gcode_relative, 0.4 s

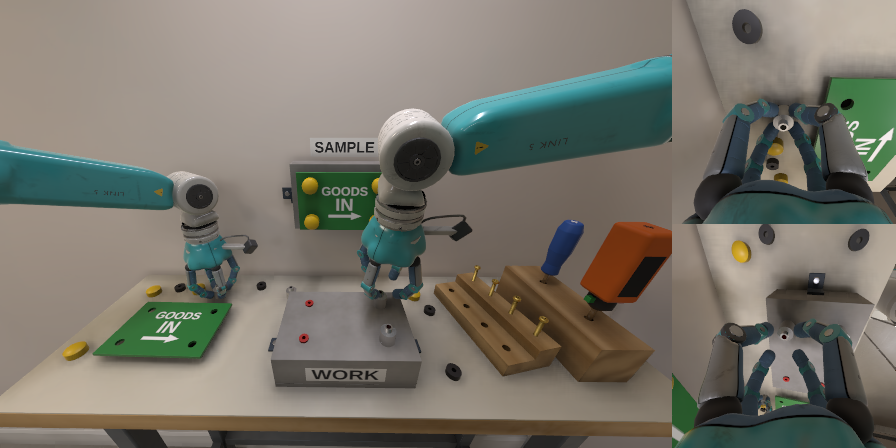R 454 -78 111, 19 0 -98, -69 71 -14, 34, tips 0 -24 123, 23 0 123, 0 24 123, -24 0 123. L 544 252 19, 0 0 -100, -72 -70 0, 20, tips 0 17 123, 17 0 123, 0 -17 123, -16 0 124. Base. Head 0 25. Camera 168 0 348, 91 0 -42, 0 -100 0

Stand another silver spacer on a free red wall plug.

T1 G91 G1 X-32.2 Y-41.6 Z-11.0 A-0.2 B4.1 C-3.8 S33.9
T1 M100 (thumb) 0.0 1.0 -0.1
T2 G91 G1 X-1.4 Y-3.0 Z21.1 A0.0 B0.0 C0.0 S1.8
T2 M100 (thumb) 0.0 -6.7 -3.0
T2 M100 (index) -10.1 0.0 -3.8
T2 M100 (middle) 0.0 9.2 -3.9
T2 M100 (ring) 9.7 0.0 -4.7
